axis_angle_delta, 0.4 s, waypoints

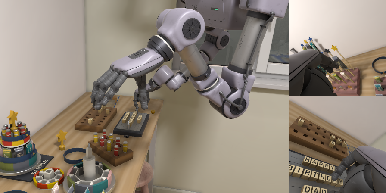R 140 -412 97, 3 -3 -100, 63 -77 4, 10, tips 14 29 124, 22 64 126, 5 45 64, -12 42 56, -28 39 52. L 439 260 394, 17 0 -99, -99 0 -17, 96, tips 15 12 123, 26 -105 124, 5 -106 125, -16 -106 122, -40 -102 103. Base. Camera 603 833 620, -34 -88 -33, -94 35 5

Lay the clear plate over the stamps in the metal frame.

right position: 0.0 0.0 0.5; rotation: 0.94 -0.29 0.15 0.4; thumb: 0.0 0.0 0.0; index: 0.0 0.0 0.0; middle: 0.0 -0.1 0.9; ring: 0.0 -0.2 0.9; little: 0.0 -0.2 0.7
left position: 0.0 0.0 0.0
base: 0.0 0.0 0.0
